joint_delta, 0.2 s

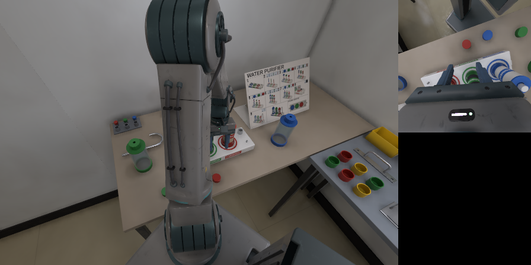R joints 46 19 -21 129 2 45 -26, 183 -310 1013, -15 14 -98, 68 73 0, 54. Torso joints 601. Base. Head -52 49. Camera -29 88 1609, 40 -52 -75, -79 -61 0

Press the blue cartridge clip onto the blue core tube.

R469529501553518486576500 B500500500 E500500
